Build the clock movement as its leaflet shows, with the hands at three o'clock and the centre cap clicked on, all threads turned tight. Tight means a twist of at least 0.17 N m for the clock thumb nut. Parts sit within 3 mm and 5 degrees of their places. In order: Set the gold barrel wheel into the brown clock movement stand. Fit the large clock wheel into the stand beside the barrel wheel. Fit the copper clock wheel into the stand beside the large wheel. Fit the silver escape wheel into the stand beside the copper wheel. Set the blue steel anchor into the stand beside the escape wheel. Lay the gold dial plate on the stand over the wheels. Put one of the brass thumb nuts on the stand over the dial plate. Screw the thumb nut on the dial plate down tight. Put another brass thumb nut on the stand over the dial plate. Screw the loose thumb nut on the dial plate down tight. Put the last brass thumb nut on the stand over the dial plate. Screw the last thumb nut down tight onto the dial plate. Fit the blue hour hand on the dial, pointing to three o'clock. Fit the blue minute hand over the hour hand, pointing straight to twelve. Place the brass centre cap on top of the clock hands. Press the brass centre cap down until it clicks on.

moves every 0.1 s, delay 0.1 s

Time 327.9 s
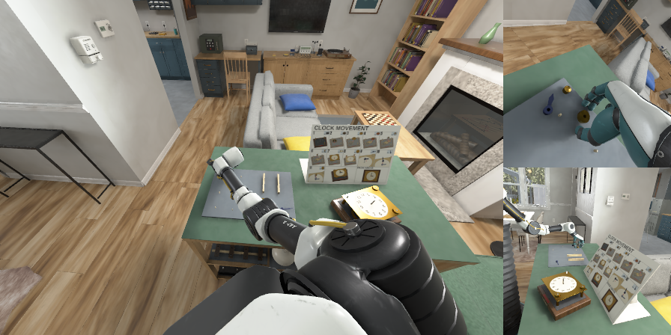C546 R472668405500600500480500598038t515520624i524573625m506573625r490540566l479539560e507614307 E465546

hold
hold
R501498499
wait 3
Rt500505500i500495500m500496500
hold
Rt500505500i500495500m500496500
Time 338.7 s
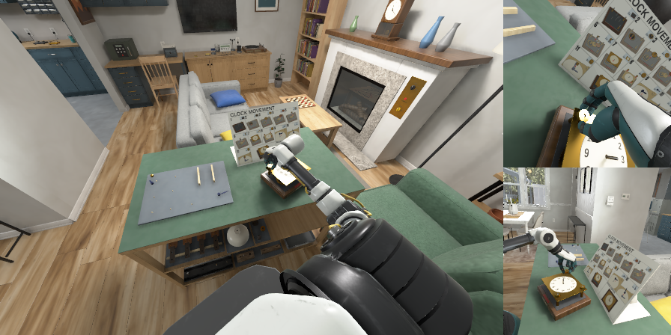C546 R524649396499600500474500597017t513530624i524563625m507561624r490543556l478542551e564615301 E465546

R499499498500557499500
R499499497500559499500t505513497m499495499
R499499497500560499500
R498499498499560499500
R498499498499561499500
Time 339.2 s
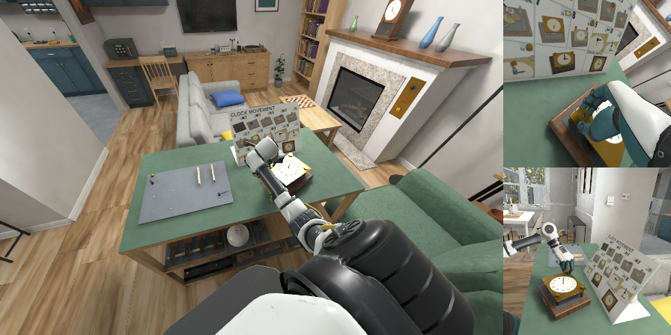C546 R524649395499600500568501573016t515530624i524562625m506559625r490543556l478542551e535621303 E465546

R497499498499560499500
R497499498499560499500
R497498498499553499500
R497498498499546499500
R498499499499540500500
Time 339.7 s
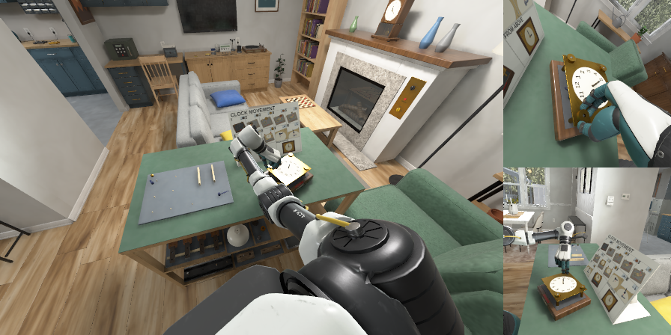C546 R524649395500600501600500493016t515530624i524562625m506559625r490543556l478542551e518609316 E465546

R498498499499529500500
R499498498500515500500
R499498498
hold
hold
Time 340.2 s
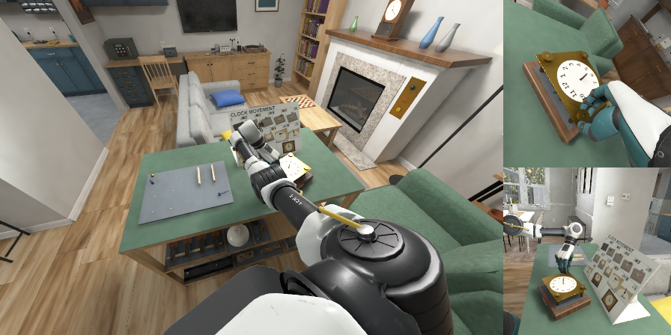C546 R523649395500600501592500460016t515530624i524563625m506560625r490543556l478542551e512596325 E465546

R500497500499499500500t502509498i499493498m500498499
R501497501499495500500t501503500i500498500m500499500
R501497501500483500500t500499500i500501500m500501500
R501497501500471500500t500497500i500503500m500503500
R501498500500462500500t501495500i500505500m500506500
R500498500500454500500t501495500i500506500m500508500r500499502l501498503
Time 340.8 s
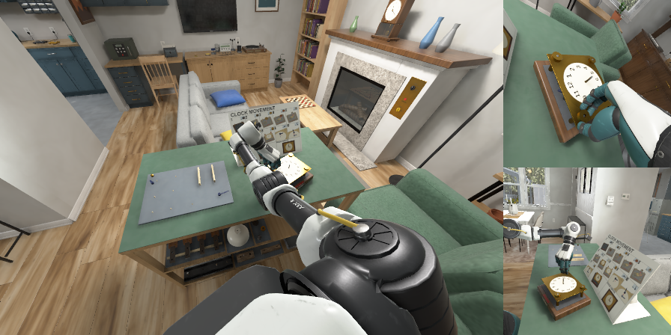C546 R524649396500600500599500487022t514527625i524565625m505563626r490543556l478542551e516606319 E465546

R500498498500447500500t501497500i500503500m501507500r500498506l500498505
R500498497501443500500t500499500m501503500r500498504l500499504
R500498498501442500500t500501500r500498506l500499502
R499498498500441500500r500499505l501500502
R499498499500440500500
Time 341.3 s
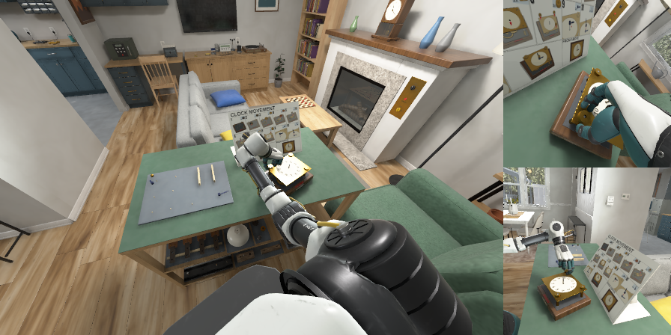C546 R524649396500600500568500573030t515524625i524569625m506569625r490540562l478539555e536622303 E465546

R499498499500441501500
R499498499500442501500r500500501l500500502
R499498498500443501500r500500501
R499498498500445501500l500500502
R499498499500449501500
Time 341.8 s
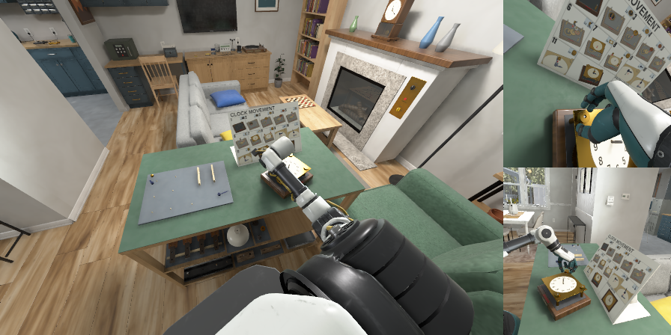C546 R523649395501600500472500596030t515525625i524569625m506569625r490540566l478539558e566614301 E465546

R499498500499454501500
R499498500499456501500
R500498500499456501500
R501498500499456501500
R500498499499455501500
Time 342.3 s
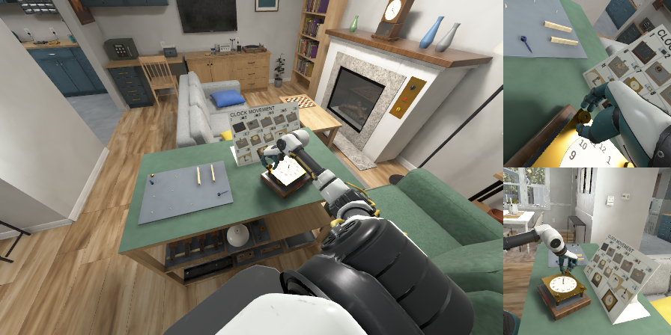C546 R523649395501600500411501545030t515525625i524569625m506569625r490540566l478539559e567604312 E465546

R499498499500455501500
R498497499500457500500
R498497498500468500500
R498497497500485500500
hold
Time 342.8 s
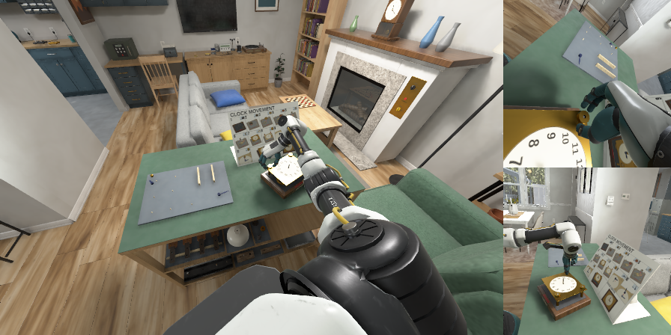C546 R523649395500600500402500480030t515525625i524569625m506569625r490540566l478539559e550598324 E465546

hold
hold
R500498498500501500500t500506500i500495500m500495500
R500498498499502500500
R500498498500503500500t500506500i500495500m500495500
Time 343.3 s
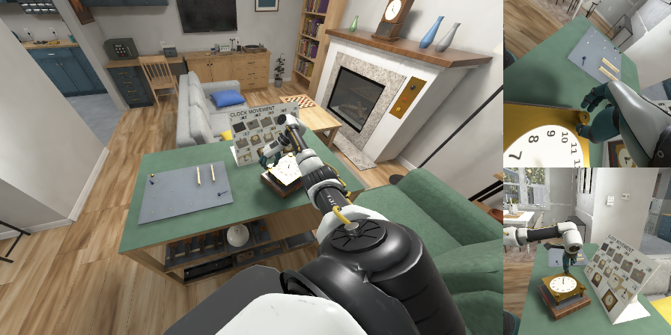C546 R523649395500600500402500480028t515525625i524568625m506568625r490540566l478539559e549598324 E465546

R500498498500503500500t500500499i500495500m500495500
R499498498500502500500i500495500m500495500
R499498499500505500500i500494500m500497500
R500499499500520499500i499494500m500500499
R502499499500536499500t501507499i499498499m500498499
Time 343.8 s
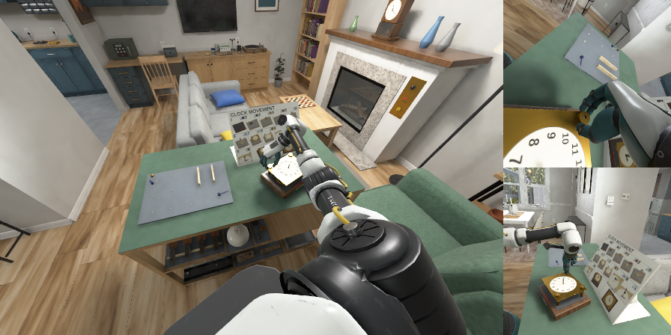C546 R523649395500600500401500488020t515525624i525560626m506561626r490540566l478539559e554600321 E465546

R502498498501545500500t501513498i498496498m500495498r500500497l501500498
R501498498501545500500t502516496i498494497m499492497
R500498499501545501500i498492497r500500497l501500497
R499498499501545501500t502512497m499491496r500500497
R499498499501546500500r500500497l500500498
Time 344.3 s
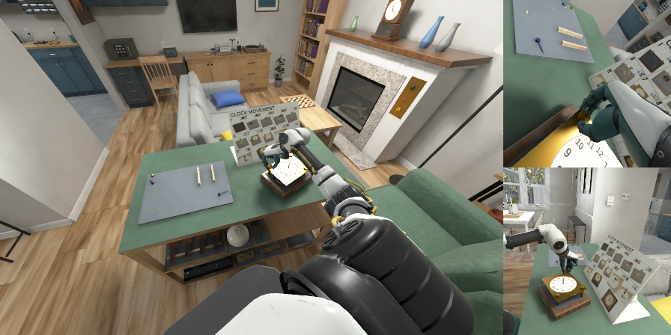C546 R523649395500600500420500560017t515530624i524561626m506562625r490540563l479539557e570606306 E465546

R499498499500547500500t501511497i499491497r500500497l500500498
R500498499500550500500r500500497l500500498
R500498499500554499500
R500498499500558499500r500501497l500501498
R500498499500559499500
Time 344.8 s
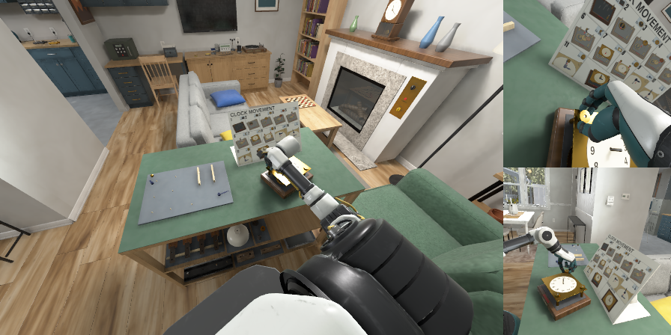C546 R523649396499600500484500599017t515529624i525561626m506562625r490540559l479540554e561617300 E465546

R500498499500558499500
R500498499500559499500t500513496m500493497r500501499l500501498
R500498498499559499500
R500498498499559499500
R500498498499559499500i498493498r499501499
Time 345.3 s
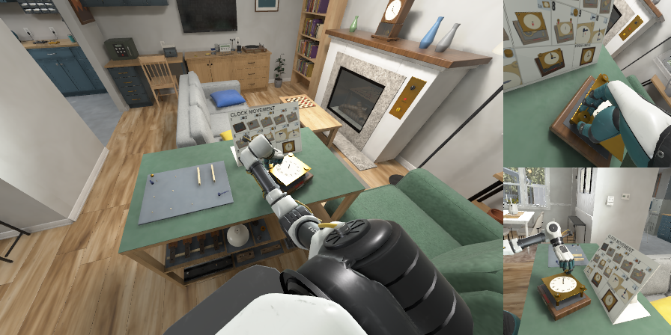C546 R524649396499600500583501556017t514529624i524560625m506561625r490542557l478541551e526618308 E465546

R500497498500555499500
R500497497500548499500
R499497498500541500500
R499497498500535500500
R500497498500522500500
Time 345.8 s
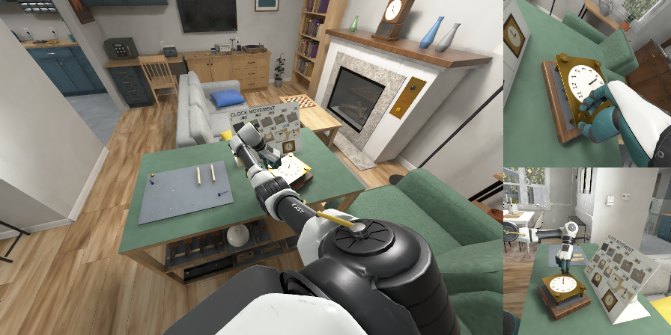C546 R524649395500600500596500473017t513529624i524560626m506561625r490542556l478541551e513598324 E465546

Rt503513497r500501500
hold
R499497498500500500500
hold
hold
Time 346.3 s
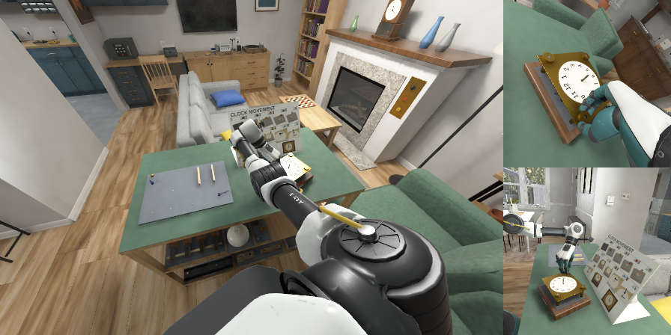C546 R524649396500600500592500460017t514529624i524560626m506561625r490543556l478541551e511594326 E465546

hold
R500497498500499500500t501506499i499496499m500496499
R500498498500496500500t500499500i500499500m500499500
R500498498500484500500t500498500i500502500m500502500
R500498498500471500500t500496500i500504500m500504500
R500498498501462500500t500495499i500509499m500507499r500499502l500499501
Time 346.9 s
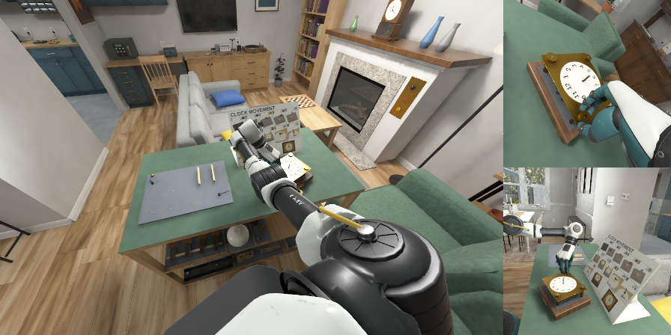C546 R524649395500600499597500474021t514527624i524562626m506563626r490543556l478541551e514602321 E465546

R500498498501455500500t501496500r500500504l501498505
R500499498500447500500t501500500i500505500r500498506l500499504
R500498499500442500500i500501500m500501500r500499503l500499503
R500498499500442500500r500500502l500499504
R500498499500441500500r500500502l501499504
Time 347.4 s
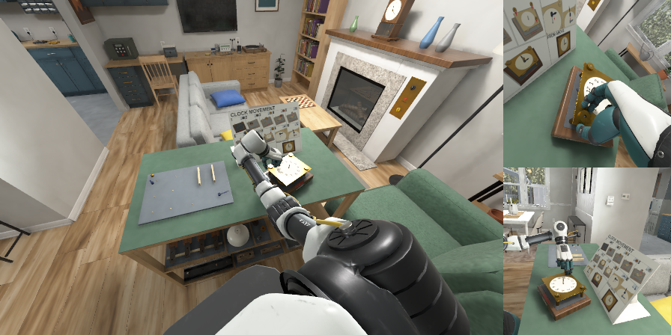C546 R524649396500600500581500558030t515524624i524570625m506569625r490541561l478540555e531620305 E465546

R499498499500441500500l501500504
R499498499500441501500r500500502
R499498498500441501500r500500502
R499498498500443501500
R499498499500445501500r500499501
